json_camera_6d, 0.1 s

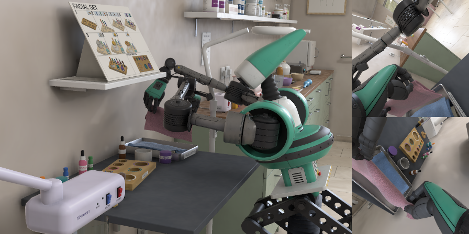R -99 -32 2240, -20 82 53, -44 41 -80, 1, tips 16 36 125, 22 51 126, 3 51 126, -13 47 122, -28 49 109. L 63 -10 2145, -21 83 52, -44 40 -80, 0, tips 15 -52 119, 21 -68 125, 4 -65 124, -13 -65 122, -28 -67 109. Base. Camera 1343, 2 -98 -18
{"right": {"position": [-0.099, -0.032, 2.240], "rotation": [0.874, 0.396, -0.281, -0.442, 0.408, -0.799], "gripper": 0.001, "thumb": [0.016, 0.036, 0.125], "index": [0.022, 0.051, 0.126], "middle": [0.003, 0.051, 0.126], "ring": [-0.013, 0.047, 0.122], "little": [-0.028, 0.049, 0.109]}, "left": {"position": [0.063, -0.010, 2.145], "rotation": [0.871, 0.401, -0.284, -0.444, 0.396, -0.804], "gripper": 0.000, "thumb": [0.015, -0.052, 0.119], "index": [0.021, -0.068, 0.125], "middle": [0.004, -0.065, 0.124], "ring": [-0.013, -0.065, 0.122], "little": [-0.028, -0.067, 0.109]}, "base": [0.000, 0.000, 0.000]}

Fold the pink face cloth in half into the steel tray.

{"right": {"position": [-0.109, -0.034, 2.252], "rotation": [0.873, 0.400, -0.281, -0.446, 0.415, -0.793], "gripper": 0.000, "thumb": [0.019, 0.071, 0.108], "index": [0.019, 0.030, 0.116], "middle": [0.005, 0.041, 0.120], "ring": [-0.013, 0.047, 0.122], "little": [-0.027, 0.049, 0.109]}, "left": {"position": [0.053, -0.010, 2.156], "rotation": [0.869, 0.402, -0.288, -0.451, 0.406, -0.795], "gripper": 0.000, "thumb": [0.019, -0.068, 0.109], "index": [0.020, -0.054, 0.121], "middle": [0.005, -0.061, 0.122], "ring": [-0.013, -0.065, 0.122], "little": [-0.028, -0.067, 0.109]}, "base": [0.000, 0.000, 0.000]}
